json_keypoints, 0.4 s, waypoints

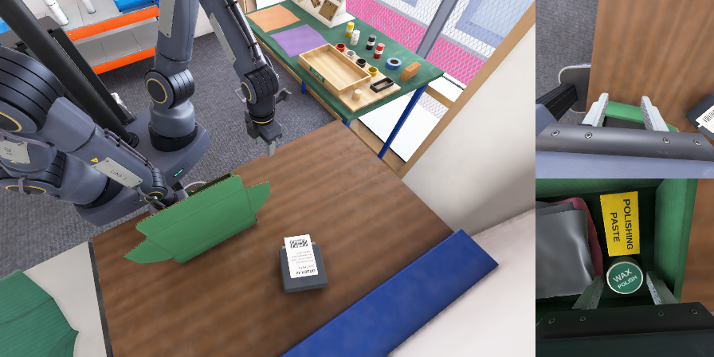R 279 -27 43, 0 0 -100, -27 -96 0, 67. L 366 291 203, 0 0 -100, 99 -13 0, 50. Base. Camera 715 -21 784, -38 35 -86, 72 70 -4
{"right": {"points": [278.5, -26.4, 163.2, 290.6, 15.3, 43.1, 266.7, -68.6, 43.3]}, "left": {"points": [365.7, 291.7, 322.5, 400.4, 286.8, 202.5, 330.6, 296.2, 202.6]}, "base": [0.0, 0.0, 0.000]}

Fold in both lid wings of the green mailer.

{"right": {"points": [278.5, -26.9, 253.4, 290.4, 14.7, 133.3, 266.5, -69.2, 133.6]}, "left": {"points": [365.9, 291.3, 322.6, 400.6, 286.4, 202.5, 330.8, 295.8, 202.6]}}
